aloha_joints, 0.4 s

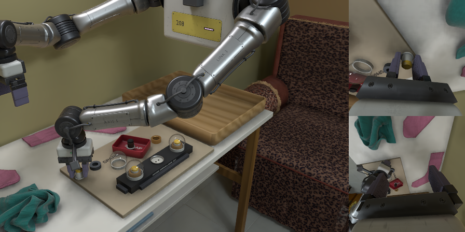R joints 67 25 -53 71 60 -106 34, 646 -213 282, 0 0 -100, 0 -100 0, 94. L joints 52 -7 -67 47 45 -82 94, 564 -64 44, 0 0 -100, 71 -71 0, 29. Torso joints 442. Base. Camera 990 679 683, -67 -57 -48, -65 76 1
[0.915, -0.116, -1.175, 0.819, 0.792, -1.431, 1.646, 0.31, 1.162, 0.434, -0.917, 1.235, 1.045, -1.857, 0.599, 1.00, 0.442, 0.000, 0.000, 0.000]

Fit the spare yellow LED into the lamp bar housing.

[0.917, -0.112, -1.174, 0.832, 0.793, -1.441, 1.650, 0.16, 1.161, 0.435, -0.917, 1.235, 1.045, -1.857, 0.599, 1.00, 0.442, 0.000, 0.000, 0.000]
